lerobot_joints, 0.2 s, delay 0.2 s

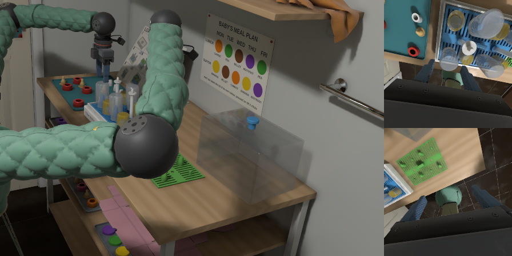R joints 116 44 -85 117 -63 101 -104, 600 -130 313, 0 0 -100, 0 -100 0, 110. L joints -32 102 51 131 109 -96 63, 515 410 186, 0 0 -100, 22 -98 0, 63. Torso joints 475. Camera 257 -1306 798, 33 85 -42, 94 -31 10
{"right_j1.pos": 116.2, "right_j2.pos": 44.5, "right_j3.pos": -85.4, "right_j4.pos": 116.6, "right_j5.pos": -63.0, "right_j6.pos": 101.2, "right_j7.pos": -104.4, "right_grip.pos": 100, "left_j1.pos": -32.2, "left_j2.pos": 101.9, "left_j3.pos": 50.6, "left_j4.pos": 131.2, "left_j5.pos": 109.1, "left_j6.pos": -96.4, "left_j7.pos": 63.0, "left_grip.pos": 57, "t1.pos": 475.3}

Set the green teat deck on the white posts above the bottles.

{"right_j1.pos": 116.2, "right_j2.pos": 44.4, "right_j3.pos": -85.5, "right_j4.pos": 116.6, "right_j5.pos": -63.0, "right_j6.pos": 101.2, "right_j7.pos": -104.3, "right_grip.pos": 100, "left_j1.pos": -30.3, "left_j2.pos": 97.2, "left_j3.pos": 51.4, "left_j4.pos": 126.8, "left_j5.pos": 107.7, "left_j6.pos": -102.7, "left_j7.pos": 56.3, "left_grip.pos": 25, "t1.pos": 475.4}
